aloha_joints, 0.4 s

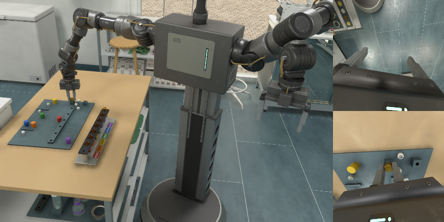R joints 52 97 -124 79 -19 15 47, 100 -754 47, 0 0 -100, -55 83 0, 21. L joints -20 137 25 110 -69 39 137, 436 437 481, 0 0 -100, 0 100 0, 110. Torso joints 851. Base. Camera 1307 474 990, -77 -37 -52, -46 89 4
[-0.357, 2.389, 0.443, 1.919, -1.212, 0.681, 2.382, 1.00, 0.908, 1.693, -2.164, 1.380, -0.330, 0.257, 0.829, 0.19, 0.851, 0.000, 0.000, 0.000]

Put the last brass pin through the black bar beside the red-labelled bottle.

[-0.354, 2.386, 0.441, 1.921, -1.213, 0.680, 2.381, 1.00, 0.929, 1.758, -2.085, 1.432, -0.433, 0.238, 0.778, 0.11, 0.851, 0.000, 0.000, 0.000]
